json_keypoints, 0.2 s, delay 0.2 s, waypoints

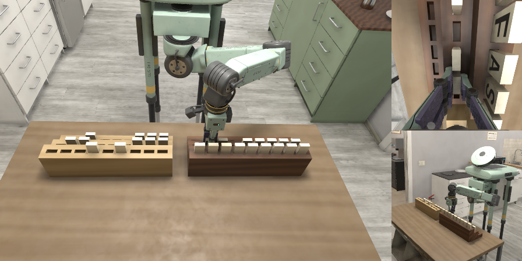R 594 95 94, 0 0 -100, 100 0 0, 11. Base. Camera 1135 -19 742, -67 8 -74, 4 100 7
{"arm": {"points": [593.5, 95.0, 214.4, 578.0, 95.0, 94.4, 609.2, 95.1, 94.4]}, "base": [0.0, 0.0, 0.000]}

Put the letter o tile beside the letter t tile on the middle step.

{"arm": {"points": [593.5, 95.1, 213.3, 574.5, 94.9, 93.3, 612.8, 95.3, 93.3]}, "base": [-0.2, -0.4, 0.000]}
